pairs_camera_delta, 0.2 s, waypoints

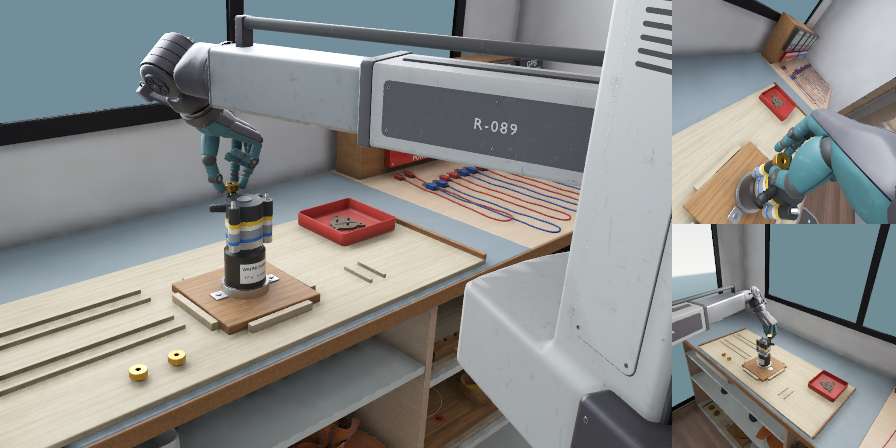R -171 -68 1124, -3 93 38, 64 -28 72, 21, tips 15 29 122, 24 64 123, 6 66 122, -8 28 64, -17 31 56. Base. Camera 572, 3 -92 -38

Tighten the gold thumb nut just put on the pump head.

position x=+0 y=+2 z=-1 rotation rx=+1.6 ry=-52.1 rz=-21.4 grip=+5 thumb thumb_x=-1 thumb_y=-2 thumb_z=+0 index index_x=+0 index_y=+3 index_z=+0 middle middle_x=+0 middle_y=+2 middle_z=+0 ring ring_x=+0 ring_y=+1 ring_z=+0 little little_x=+1 little_y=-1 little_z=+1 | base forward=+0 left=+0 turn_left=+0.0
